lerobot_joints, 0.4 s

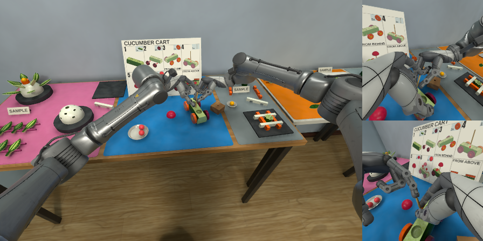R joints 69 51 -68 72 133 -47 -2, 736 -140 98, -36 63 -69, 87 50 0, 0, tips 17 38 134, 18 60 136, 7 47 76, -11 45 67. L joints 54 21 -43 97 50 -57 66, 689 -118 145, -18 -69 -70, -96 27 -2, 52, tips 11 -5 134, 19 -99 135, 7 -47 81, -10 -43 71. Torso joints 677. Base. Camera 137 -9 557, 71 -7 -70, -9 -100 0
{"right_j1.pos": 69.3, "right_j2.pos": 51.3, "right_j3.pos": -67.5, "right_j4.pos": 72.1, "right_j5.pos": 132.6, "right_j6.pos": -46.5, "right_j7.pos": -1.7, "right_grip.pos": 0, "right_thumb_x.pos": 16.5, "right_thumb_y.pos": 38.3, "right_thumb_z.pos": 134.4, "right_index_x.pos": 17.6, "right_index_y.pos": 60.2, "right_index_z.pos": 136.0, "right_middle_x.pos": 7.0, "right_middle_y.pos": 47.0, "right_middle_z.pos": 76.1, "right_ring_x.pos": -10.7, "right_ring_y.pos": 44.5, "right_ring_z.pos": 66.7, "left_j1.pos": 53.6, "left_j2.pos": 21.4, "left_j3.pos": -42.8, "left_j4.pos": 96.7, "left_j5.pos": 49.7, "left_j6.pos": -56.9, "left_j7.pos": 66.4, "left_grip.pos": 50, "left_thumb_x.pos": 11.1, "left_thumb_y.pos": -4.7, "left_thumb_z.pos": 133.6, "left_index_x.pos": 18.8, "left_index_y.pos": -98.8, "left_index_z.pos": 134.8, "left_middle_x.pos": 7.1, "left_middle_y.pos": -46.7, "left_middle_z.pos": 80.5, "left_ring_x.pos": -10.4, "left_ring_y.pos": -43.3, "left_ring_z.pos": 71.4, "t1.pos": 677.1, "forward.pos": 0.0, "left.pos": 0.0, "turn_left.pos": 0.0}

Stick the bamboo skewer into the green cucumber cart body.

{"right_j1.pos": 69.3, "right_j2.pos": 51.3, "right_j3.pos": -67.5, "right_j4.pos": 72.1, "right_j5.pos": 132.6, "right_j6.pos": -46.6, "right_j7.pos": -1.7, "right_grip.pos": 12, "right_thumb_x.pos": 14.7, "right_thumb_y.pos": 30.6, "right_thumb_z.pos": 134.4, "right_index_x.pos": 16.6, "right_index_y.pos": 70.2, "right_index_z.pos": 136.0, "right_middle_x.pos": 7.0, "right_middle_y.pos": 47.0, "right_middle_z.pos": 79.1, "right_ring_x.pos": -10.7, "right_ring_y.pos": 43.5, "right_ring_z.pos": 70.9, "left_j1.pos": 54.2, "left_j2.pos": 21.5, "left_j3.pos": -42.6, "left_j4.pos": 96.5, "left_j5.pos": 50.5, "left_j6.pos": -58.1, "left_j7.pos": 66.8, "left_grip.pos": 49, "left_thumb_x.pos": 11.0, "left_thumb_y.pos": -4.4, "left_thumb_z.pos": 134.4, "left_index_x.pos": 13.6, "left_index_y.pos": -95.8, "left_index_z.pos": 135.8, "left_middle_x.pos": 7.1, "left_middle_y.pos": -46.8, "left_middle_z.pos": 80.7, "left_ring_x.pos": -10.3, "left_ring_y.pos": -43.3, "left_ring_z.pos": 70.9, "t1.pos": 676.8, "forward.pos": 0.0, "left.pos": -0.1, "turn_left.pos": 0.0}
